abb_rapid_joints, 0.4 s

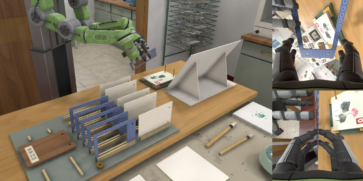R joints -3 -17 78 34 83 -116 85, 489 -2 143, -6 69 -72, 75 -44 -48, 0, tips 19 -6 147, 18 7 146, -18 6 147, -18 -7 146. L joints -1 -35 38 102 45 -64 -51, 520 95 151, 74 -39 -55, -12 72 -68, 126, tips 18 74 147, 18 -74 147, -18 -74 147, -18 74 147. Torso joints 812. Base. Camera 979 -1184 651, -33 81 -49, 92 39 2
T_ROB_R: MoveAbsJ [-2.9,-16.8,77.5,33.8,82.8,-115.9,84.7], vmax, fine, tool0;
T_ROB_R: g_MoveTo 0.0;
T_ROB_R: Set_thumb [18.5,-5.6,146.8];
T_ROB_R: Set_index [18.4,7.4,146.4];
T_ROB_R: Set_middle [-18.4,6.4,146.8];
T_ROB_R: Set_ring [-18.4,-6.6,145.5];
T_ROB_L: MoveAbsJ [-0.8,-35.1,38.3,101.7,45.4,-63.9,-51.1], vmax, fine, tool0;
T_ROB_L: g_MoveTo 126.1;
T_ROB_L: Set_thumb [18.5,74.0,146.5];
T_ROB_L: Set_index [18.4,-73.7,146.8];
T_ROB_L: Set_middle [-18.4,-74.0,146.7];
T_ROB_L: Set_ring [-18.4,73.9,146.8];
Set_torso [811.7];
Set_base [0.0,0.0,0.0];

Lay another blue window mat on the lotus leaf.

T_ROB_R: MoveAbsJ [-2.9,-16.9,77.7,33.9,82.8,-115.9,84.7], vmax, fine, tool0;
T_ROB_R: Set_thumb [18.5,13.2,136.7];
T_ROB_R: Set_index [18.4,-17.6,131.4];
T_ROB_R: Set_middle [-18.4,-18.6,132.8];
T_ROB_R: Set_ring [-18.4,14.6,133.6];
T_ROB_L: MoveAbsJ [-2.4,-31.9,38.0,97.9,44.3,-63.8,-49.7], vmax, fine, tool0;
T_ROB_L: Set_thumb [18.5,71.0,146.5];
T_ROB_L: Set_index [18.4,-71.7,146.8];
T_ROB_L: Set_middle [-18.4,-71.0,146.7];
T_ROB_L: Set_ring [-18.4,70.9,146.8];
Set_base [-0.1,-0.1,0.0];
